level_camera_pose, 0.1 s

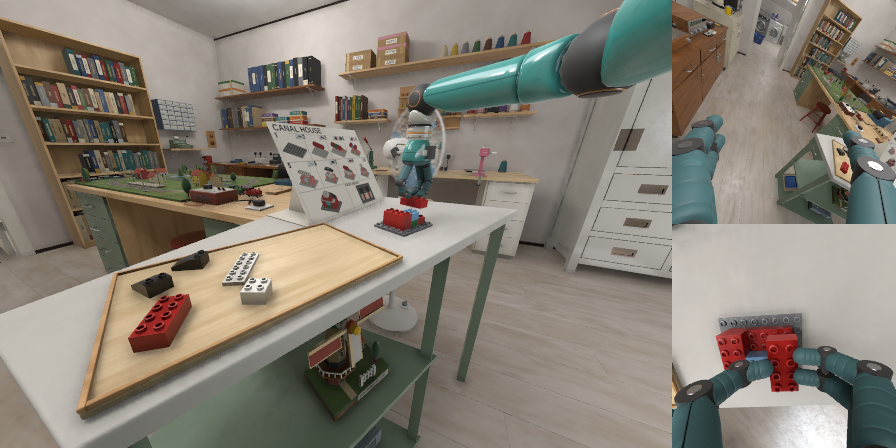R 205 130 596, -1 100 -2, 79 2 62, 19, tips 0 -19 130, 12 17 130, -12 17 131. L -332 -178 -350, -66 37 65, 54 -37 76, 126, tips 0 75 145, 12 -74 147, -12 -74 147. Base. Head -45 19. Camera 202, 0 32 95, 100 0 0
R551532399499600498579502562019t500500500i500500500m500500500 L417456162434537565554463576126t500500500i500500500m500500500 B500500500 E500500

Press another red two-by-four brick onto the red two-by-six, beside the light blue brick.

R551536399500600499578501562004t500510494i500493496m500491496
